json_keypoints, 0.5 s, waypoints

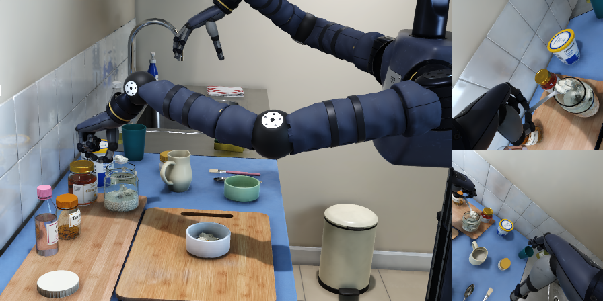R 572 -272 347, 0 0 -100, 100 0 0, 96, tips 15 -12 123, 21 106 124, 4 106 125, -13 107 122, -28 104 102. L 777 79 150, 13 13 -98, -87 49 -5, 0, tips 18 -35 107, 19 -55 108, 6 -44 64, -10 -42 58, -22 -41 52. Camera 465 1386 631, 1 -95 -32, -100 -3 4
{"right": {"points": [572.5, -271.9, 466.9, 514.3, -271.8, 347.0, 630.3, -271.8, 346.8], "thumb": [14.9, -12.0, 123.1], "index": [21.1, 105.6, 124.2], "middle": [3.9, 106.3, 125.3], "ring": [-12.6, 106.7, 121.6], "little": [-28.2, 104.3, 102.2]}, "left": {"points": [761.2, 63.8, 267.8, 768.1, 83.9, 149.3, 785.5, 74.1, 150.3], "thumb": [17.8, -35.1, 106.7], "index": [18.8, -54.6, 107.7], "middle": [6.5, -44.2, 64.1], "ring": [-9.8, -42.0, 57.7], "little": [-22.0, -41.1, 52.2]}}

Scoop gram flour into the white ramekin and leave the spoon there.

{"right": {"points": [572.2, -272.2, 467.0, 514.1, -272.0, 347.1, 630.1, -272.1, 346.9]}, "left": {"points": [761.6, 65.6, 286.7, 767.6, 84.8, 168.0, 785.3, 74.8, 169.0], "thumb": [17.6, -39.5, 104.2], "index": [19.3, -50.8, 105.8], "middle": [6.5, -45.2, 63.1], "ring": [-9.8, -43.0, 56.7], "little": [-22.0, -42.1, 51.2]}}
